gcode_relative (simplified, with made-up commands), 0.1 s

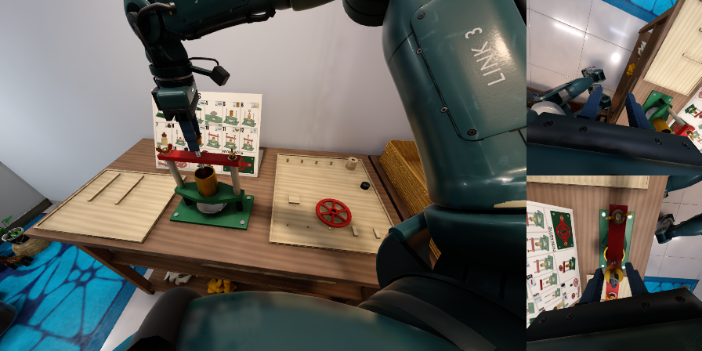R 494 -34 256, 0 -2 -100, -97 25 -1, 39. L 326 271 301, 0 0 -100, 91 -41 0, 42. Base. Head -24 42. Camera 106 -34 465, 68 -30 -67, -41 -91 0

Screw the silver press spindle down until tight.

T1 G91 G1 X0.0 Y0.0 Z0.0 A0.1 B0.1 C12.1 S38.9
